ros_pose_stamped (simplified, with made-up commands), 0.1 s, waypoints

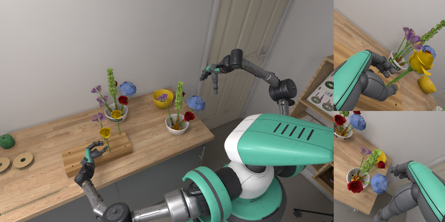R 436 -98 487, 0 0 -100, 100 0 0, 96, tips 15 -12 123, 21 106 124, 4 106 125, -13 107 122, -28 104 102. L 553 450 166, 39 -90 -18, -92 -40 1, 21, tips 15 -29 124, 24 -65 125, 6 -65 126, -10 -40 66, -22 -39 59. Base. Camera -185 508 1091, 62 -37 -69, -47 -88 5
right_pose: {position: {x: 0.4365, y: -0.0981, z: 0.4870}, orientation: {x: -0.707, y: -0.707, z: 0.000, w: 0.000}}
right_gripper: {position: 0.0960}
right_thumb: {thumb_x: 0.0150, thumb_y: -0.0121, thumb_z: 0.1231}
right_index: {index_x: 0.0211, index_y: 0.1057, index_z: 0.1242}
right_middle: {middle_x: 0.0040, middle_y: 0.1063, middle_z: 0.1253}
right_ring: {ring_x: -0.0125, ring_y: 0.1067, ring_z: 0.1216}
right_little: {little_x: -0.0281, little_y: 0.1044, little_z: 0.1022}
left_pose: {position: {x: 0.5533, y: 0.4504, z: 0.1663}, orientation: {x: 0.644, y: -0.419, z: 0.533, w: 0.356}}
left_gripper: {position: 0.0215}
left_thumb: {thumb_x: 0.0146, thumb_y: -0.0287, thumb_z: 0.1243}
left_index: {index_x: 0.0242, index_y: -0.0653, index_z: 0.1254}
left_middle: {middle_x: 0.0059, middle_y: -0.0649, middle_z: 0.1258}
left_ring: {ring_x: -0.0097, ring_y: -0.0401, ring_z: 0.0658}
left_little: {little_x: -0.0216, little_y: -0.0394, little_z: 0.0593}
base: {forward: 0.0000, left: 0.0000, turn_left: 0.000}

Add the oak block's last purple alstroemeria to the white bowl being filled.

right_pose: {position: {x: 0.4367, y: -0.0979, z: 0.4868}, orientation: {x: -0.707, y: -0.707, z: 0.000, w: 0.001}}
left_pose: {position: {x: 0.6211, y: 0.4708, z: 0.1563}, orientation: {x: 0.646, y: -0.400, z: 0.551, w: 0.345}}
left_gripper: {position: 0.0216}
left_thumb: {thumb_x: 0.0147, thumb_y: -0.0285, thumb_z: 0.1243}
left_ring: {ring_x: -0.0097, ring_y: -0.0402, ring_z: 0.0653}
left_little: {little_x: -0.0211, little_y: -0.0397, little_z: 0.0585}
base: {forward: -0.0003, left: 0.0002, turn_left: 0.000}
